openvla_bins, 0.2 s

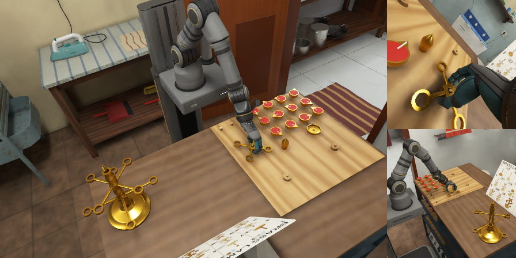R 239 66 1024, 12 69 71, 33 64 -69, 42, tips 13 12 105, 18 67 105, 3 67 105. Base. Camera 830, -12 -69 -71

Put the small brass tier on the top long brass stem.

128 128 128 128 128 128 109 128 130 128 128 126 128 128 126 128 128 128 128
